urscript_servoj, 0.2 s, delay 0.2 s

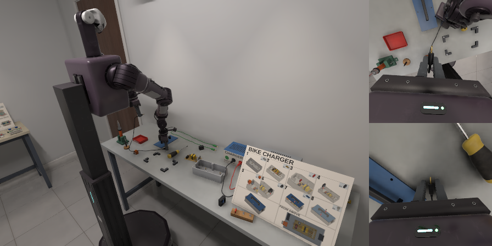R joints 57 -7 -119 45 -51 -10 9, 435 15 793, 4 -4 -100, -66 -75 0, 22. L joints 102 49 -120 135 -62 -14 -30, 335 143 1075, 10 -11 -99, -35 -93 7, 12. Torso joints 924. Base. Camera -417 -1037 1586, 65 64 -41, 67 -74 -9
servoj([1.0030, -0.1200, -2.0718, 0.7783, -0.8957, -0.1822, 0.1538]) # right
rq_move(205) # right
servoj([1.7765, 0.8545, -2.0930, 2.3519, -1.0836, -0.2447, -0.5176]) # left
rq_move(228) # left
set_torso([0.924])
set_base([0.000, 0.000, 0.0000])

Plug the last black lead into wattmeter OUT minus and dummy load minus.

servoj([1.0145, -0.1315, -2.1066, 0.8029, -0.8893, -0.1719, 0.2001]) # right
servoj([1.7778, 0.8556, -2.0923, 2.3531, -1.0847, -0.2436, -0.5172]) # left
rq_move(255) # left
